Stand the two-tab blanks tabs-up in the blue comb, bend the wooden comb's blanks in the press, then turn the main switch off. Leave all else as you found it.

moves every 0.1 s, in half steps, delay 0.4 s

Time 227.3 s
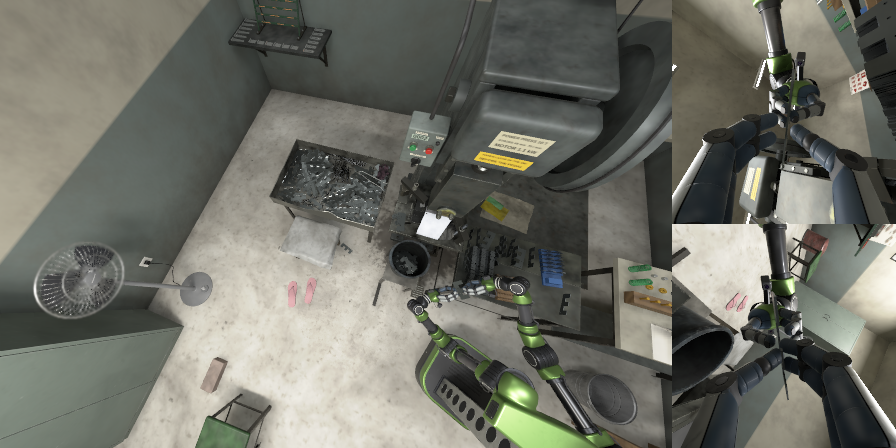C570 R648834265408532476489422438000t500491644i512504646m488504645e717828187 L637839262581444515533565569012t500515646i512486647m488486647e638893182

Lt500495500m500505500
Lt500495497i500505497m500503498
Lt500484491i500513493m500511494
Lt500475484i500521488m500518490
Lt500474483i500522487m500520489
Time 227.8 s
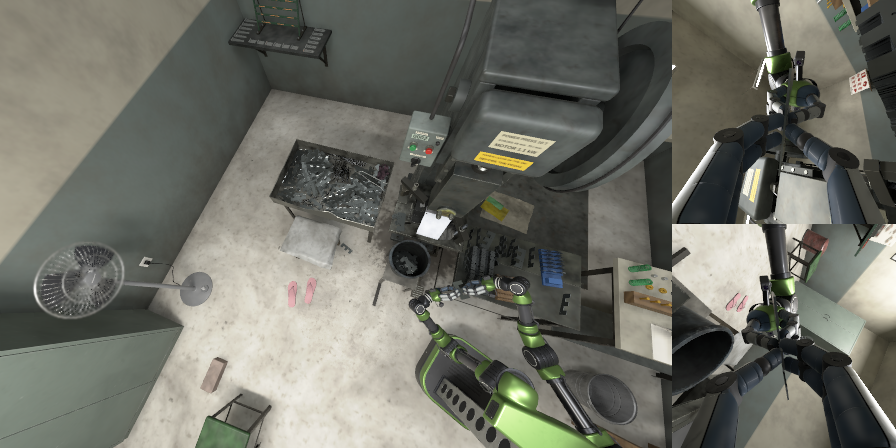C570 R648833265408532476489422438000t500491644i512504646m488504645e717828187 L639839263581444515533565569000t500509646i512493648m488492647e639893182

hold
Li500523487
hold
hold
R502496498t500518491i500481489m500481489 L500496498
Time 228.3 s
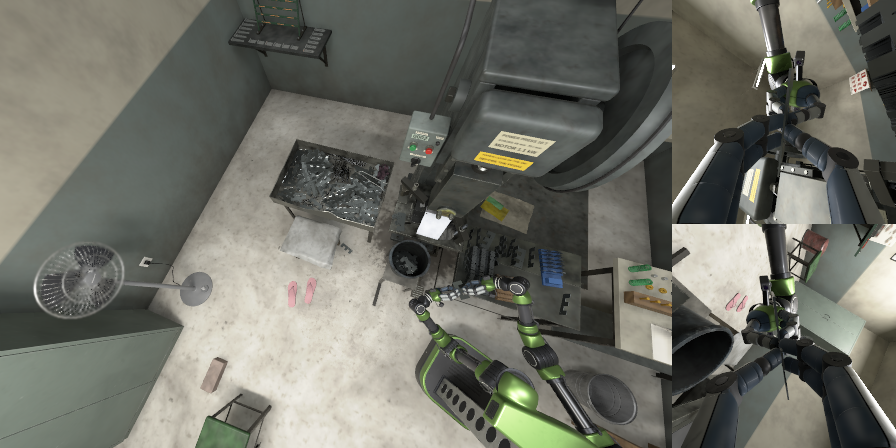C570 R648834265408532476489422438000t500491644i512504646m488504645e717828187 L639839263581444515533565569000t500506644i512494646m488494646e639893182

Rt500508497i500492496m500492496
R502494498t500499500i500501500m500501500
R506494498t500498500i500502500m500502500 L496498498
R524490502502498498500t500497500i500503500m500503500 L480506497498496502500
R546488507502498496500t500497500i500503500m500503500 L466514500494492502500
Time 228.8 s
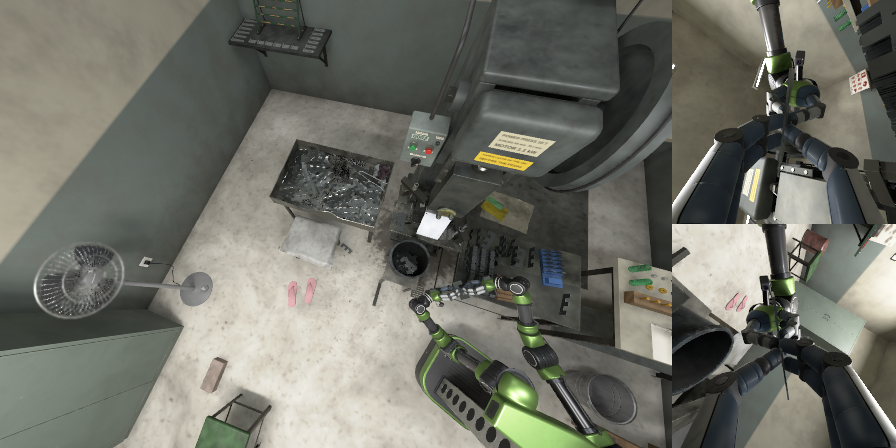C570 R648833265408532476489422438000t500491644i512504646m488504645e717828187 L639839263581444515533565569000t500506644i512494646m488494646e639893182

R572490509509494485500 L463512517484484501500
R592496509518488473500t500499500i500506500m500504500 L471502538474476498500
R600500505525484462500m500504500 L478494557464468497500
R604504504527482456500t500499501i500505501m500504501 L481488565460464497500
R604504504527482454500m500503501 L481488569458460499500
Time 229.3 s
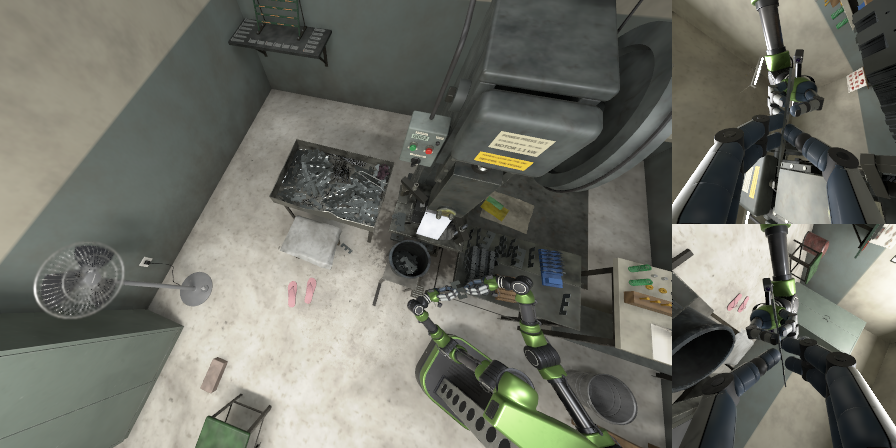C570 R652832266409533476488423437004t500487644i512507646m488508646e718827187 L636840263581445518530567568000t500506644i512494646m488493646e638893182

R604506504527480454500 L481486571458460499500
R606506504529480454500i500501500 L481486571458458499500
R606506504530480452500m500501500 L481486571458460497500t500476485m500520489
R604508502530482452500 L483484571458460497500
R602508501528482452500 L483484573458460499500
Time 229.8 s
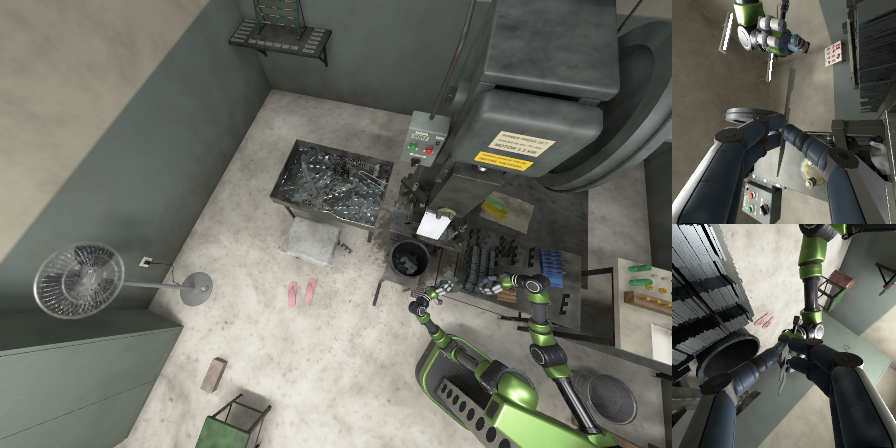C570 R673833267424560475478439424011t500485645i512513647m488513646e724824189 L631839276573452548517582555000t500506644i512494646m488493646e638892183

R604508502527482454500 L484484579456460499500
R604506504529480454500 L484486589456460501500
R604508502529480454500 L486486607454464503500
R600510501527480454500 L491488628454468505500
R592520501525484456500 L497490648455476507500
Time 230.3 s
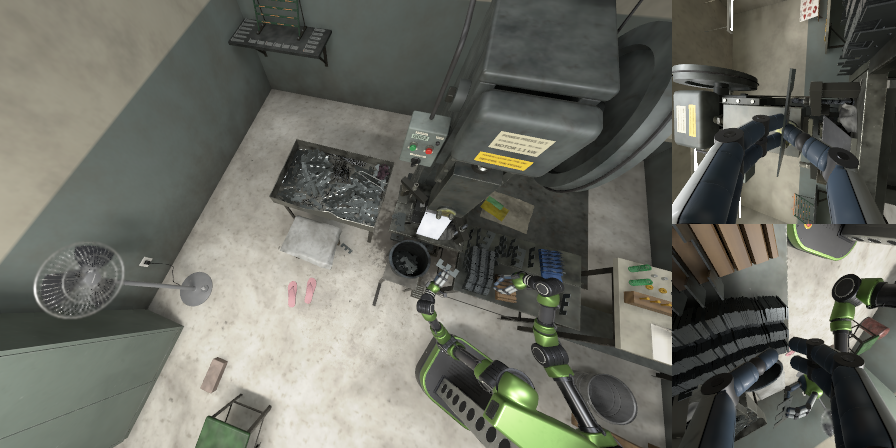C570 R694836269451585481473464411012t500485645i512514647m488514646e727825189 L627837292555470578506595532000t500506644i512494646m488493646e636891188

R578530500523486464500 L504494661459484509500
R554542498516490475500 L508498667463492511500
R530546498 L512498669465496514500
R512536497 L514500667467498512500
L518502662469500512500
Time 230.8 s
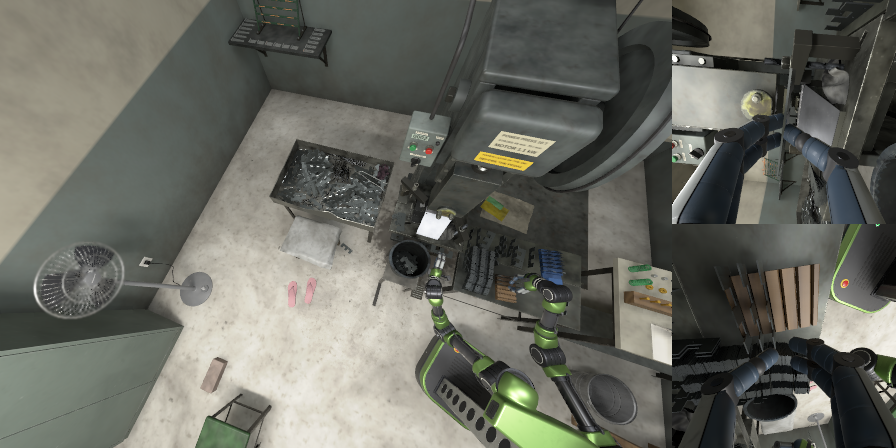C570 R715839270481598494478490403012t500485645i512514647m488514646e729833187 L624837317537499593500600502000t500506644i512494646m488493646e631883208

L523508648473500508500
R500500498 L530512635479500507500
L534514617486498503500
L537514605490498503500
L532512587
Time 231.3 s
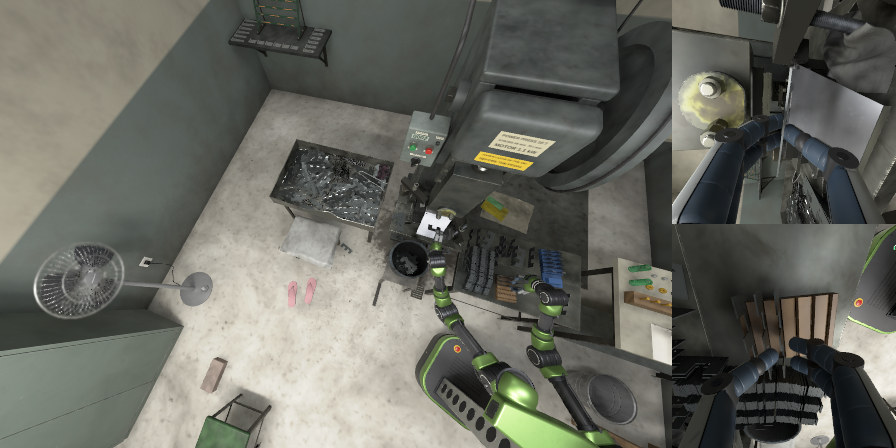C570 R720846270489599499481497402012t500485645i512514647m488514646e730841184 L626838351534523591492597478000t500506644i512494646m488493646e629862235

L527508570
L519506545500500500500t500477486m500521489
hold
L504500506
hold
